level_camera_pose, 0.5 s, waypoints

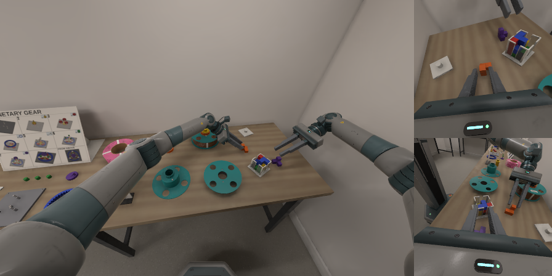R 354 496 463, -84 50 -23, -26 0 96, 30. L 195 569 581, 76 64 -2, -2 0 -100, 34. Base. Head 0 41. Camera 607, 0 66 75, 100 0 0
R589624366416550477474500596030 L549642395576564498498500400034 B500500500 E500500

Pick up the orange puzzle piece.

L552645395576564498498499400034 E499500
